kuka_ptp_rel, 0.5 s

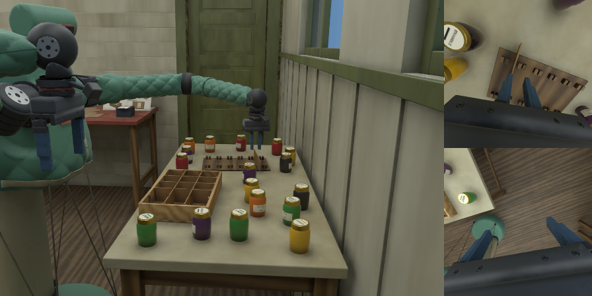R joints 44 106 -30 120 -73 97 -159, 484 -625 314, 0 0 -100, 0 -100 0, 110. L joints 91 51 -93 97 -90 87 -29, 820 311 102, 0 0 -100, -96 -27 0, 22. Torso joints 606. Base. Camera 894 -1302 526, -13 96 -26, 99 14 0

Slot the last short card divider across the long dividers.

R: PTP_REL {A1 0.01, A2 0.06, A3 -0.17, A4 0.02, A5 -0.03, A6 -0.16, A7 -0.06}
L: PTP_REL {A1 0.04, A2 0.55, A3 -0.16, A4 -2.55, A5 0.16, A6 0.02, A7 -7.42}
SET_torso({t1 0.9})
